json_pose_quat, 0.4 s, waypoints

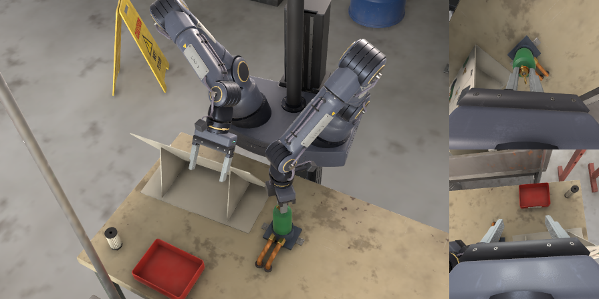R 483 -85 1135, 58 -6 -81, -11 -99 0, 89. L 421 112 981, 0 0 -100, 81 58 0, 21. Base. Camera 1262 408 2247, -58 -32 -75, -39 92 -9
{"right": {"position": [0.483, -0.085, 1.135], "rotation": [0.017, 0.950, -0.051, 0.306], "gripper": 0.089}, "left": {"position": [0.421, 0.112, 0.981], "rotation": [0.000, -0.456, -0.890, 0.000], "gripper": 0.021}, "base": [0.000, 0.000, 0.000]}

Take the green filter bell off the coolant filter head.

{"left": {"position": [0.422, 0.112, 0.985], "rotation": [0.000, -0.455, -0.890, -0.001], "gripper": 0.000}}
